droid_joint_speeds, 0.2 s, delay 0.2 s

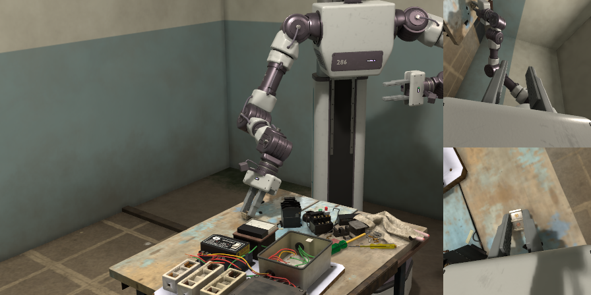R joints 14 29 -16 86 6 -79 -118, 551 -444 633, 33 -47 -82, -82 -58 1, 22. L joints 30 67 -69 142 2 5 -41, 336 32 941, 26 -97 0, 0 0 100, 36. Torso joints 623. Camera 2189 -588 1365, -95 5 -30, 6 100 -4

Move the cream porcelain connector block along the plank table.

[0.00, 0.00, 0.00, 0.00, 0.00, 0.00, 0.00, 0.85, 0.00, 0.00, 0.00, 0.00, 0.00, 0.00, 0.00, 0.65, 0.000]
